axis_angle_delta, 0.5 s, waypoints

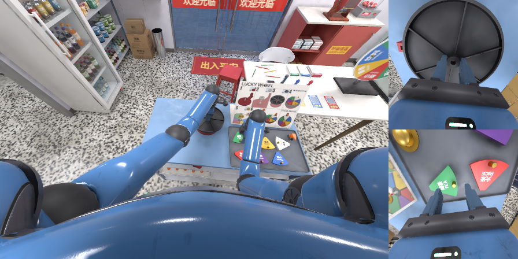R 455 -321 73, 0 0 -100, -99 11 0, 54. L 601 -113 103, 0 0 -100, -98 21 0, 31. Base. Camera 98 -2 809, 50 -2 -87, -3 -100 0

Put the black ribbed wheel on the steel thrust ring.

right position: -0.1 0.0 -0.7; gripper: 2.5
left position: 0.0 0.1 -0.5; gripper: 0.1
base: 0.0 0.0 0.0
